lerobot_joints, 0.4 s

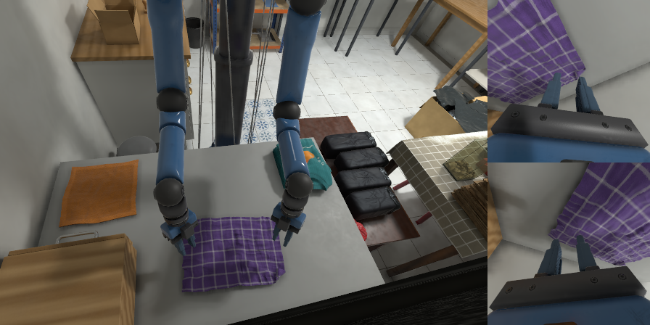R joints -11 33 58 8 -68 -43, 694 -73 108, 35 19 -92, -76 63 -16, 29. L joints 3 19 80 4 -76 -35, 641 233 109, 39 -4 -92, 49 86 17, 29. Torso joints 747. Base. Camera 921 42 900, -59 5 -81, -6 99 10
{"right_j1.pos": -10.6, "right_j2.pos": 32.6, "right_j3.pos": 58.3, "right_j4.pos": 7.6, "right_j5.pos": -68.3, "right_j6.pos": -43.1, "right_grip.pos": 31, "left_j1.pos": 3.2, "left_j2.pos": 19.3, "left_j3.pos": 79.7, "left_j4.pos": 3.7, "left_j5.pos": -76.0, "left_j6.pos": -34.8, "left_grip.pos": 31, "t1.pos": 747.2, "forward.pos": 0.0, "left.pos": 0.0, "turn_left.pos": 0.0}

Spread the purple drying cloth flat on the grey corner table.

{"right_j1.pos": -10.8, "right_j2.pos": 29.6, "right_j3.pos": 62.4, "right_j4.pos": 6.5, "right_j5.pos": -75.2, "right_j6.pos": -57.7, "right_grip.pos": 31, "left_j1.pos": 2.8, "left_j2.pos": 17.3, "left_j3.pos": 81.7, "left_j4.pos": 3.8, "left_j5.pos": -81.8, "left_j6.pos": -50.5, "left_grip.pos": 31, "t1.pos": 747.2, "forward.pos": 0.0, "left.pos": 0.0, "turn_left.pos": 0.0}
